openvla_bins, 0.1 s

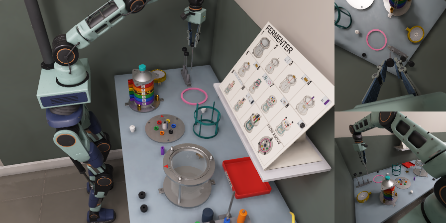R 139 -373 1599, 0 75 66, -83 -37 41, 25. Base. Camera 1065, 0 -75 -67

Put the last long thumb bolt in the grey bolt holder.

125 130 132 129 129 129 1 128 128 128
